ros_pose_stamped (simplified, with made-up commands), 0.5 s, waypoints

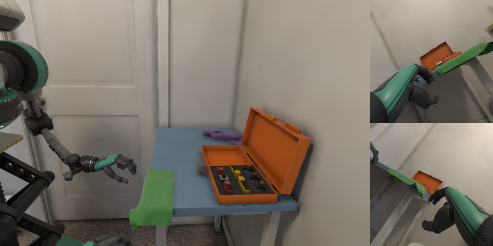R 474 -242 705, 71 43 -56, 51 24 83, 54, tips 15 12 125, 24 81 126, 6 81 125, -10 40 66, -21 39 59. L 456 81 725, 78 -16 -61, -61 1 -79, 36, tips 15 -21 124, 24 -72 125, 6 -72 125, -10 -40 66, -21 -40 59. Base. Camera 584 -630 1175, 11 94 -31, 99 -11 3
right_pose: {position: {x: 0.4738, y: -0.2420, z: 0.7047}, orientation: {x: 0.455, y: 0.756, z: 0.418, w: 0.217}}
right_gripper: {position: 0.0538}
right_thumb: {thumb_x: 0.0153, thumb_y: 0.0124, thumb_z: 0.1245}
right_index: {index_x: 0.0242, index_y: 0.0811, index_z: 0.1258}
right_middle: {middle_x: 0.0063, middle_y: 0.0814, middle_z: 0.1253}
right_ring: {ring_x: -0.0098, ring_y: 0.0399, ring_z: 0.0660}
right_little: {little_x: -0.0214, little_y: 0.0392, little_z: 0.0594}
left_pose: {position: {x: 0.4557, y: 0.0813, z: 0.7246}, orientation: {x: -0.605, y: 0.662, z: -0.359, w: 0.259}}
left_gripper: {position: 0.0355}
left_thumb: {thumb_x: 0.0150, thumb_y: -0.0213, thumb_z: 0.1244}
left_index: {index_x: 0.0242, index_y: -0.0719, index_z: 0.1251}
left_middle: {middle_x: 0.0062, middle_y: -0.0718, middle_z: 0.1254}
left_ring: {ring_x: -0.0101, ring_y: -0.0400, ring_z: 0.0659}
left_little: {little_x: -0.0211, little_y: -0.0395, little_z: 0.0592}
base: {forward: 0.0000, left: 0.0000, turn_left: 0.000}

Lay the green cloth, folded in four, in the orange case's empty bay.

right_pose: {position: {x: 0.5178, y: -0.2200, z: 0.7305}, orientation: {x: 0.315, y: 0.775, z: 0.512, w: 0.197}}
right_gripper: {position: 0.0699}
right_thumb: {thumb_x: 0.0153, thumb_y: 0.0043, thumb_z: 0.1245}
right_index: {index_x: 0.0242, index_y: 0.0891, index_z: 0.1257}
right_middle: {middle_x: 0.0063, middle_y: 0.0898, middle_z: 0.1252}
right_ring: {ring_x: -0.0098, ring_y: 0.0398, ring_z: 0.0660}
right_little: {little_x: -0.0210, little_y: 0.0388, little_z: 0.0588}
left_pose: {position: {x: 0.4555, y: 0.0812, z: 0.7241}, orientation: {x: -0.605, y: 0.662, z: -0.359, w: 0.259}}
left_thumb: {thumb_x: 0.0149, thumb_y: -0.0218, thumb_z: 0.1244}
left_index: {index_x: 0.0242, index_y: -0.0720, index_z: 0.1250}
left_middle: {middle_x: 0.0062, middle_y: -0.0724, middle_z: 0.1255}
left_ring: {ring_x: -0.0102, ring_y: -0.0401, ring_z: 0.0654}
left_little: {little_x: -0.0216, little_y: -0.0396, little_z: 0.0587}
